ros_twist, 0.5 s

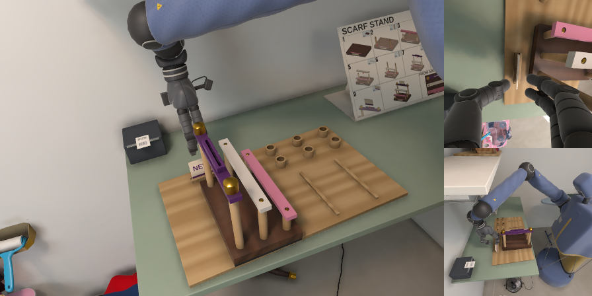R 754 213 121, -23 -4 -97, -96 -17 23, 30, tips 0 -27 176, 15 26 178, -15 25 178. Base. Camera 90 203 607, 78 -7 -62, -19 -97 -12

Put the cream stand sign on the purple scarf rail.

twist: {linear: {x: -0.005, y: -0.004, z: -0.030}, angular: {x: 0.00, y: 0.00, z: 0.00}}
gripper: {position: 0.020}
thumb: {thumb_x: 0.000, thumb_y: 0.012, thumb_z: 0.000}
index: {index_x: 0.000, index_y: -0.014, index_z: 0.000}
middle: {middle_x: 0.000, middle_y: -0.007, middle_z: 0.002}
cmd_vel: {linear: {x: 0.000, y: 0.000}, angular: {z: 0.000}}
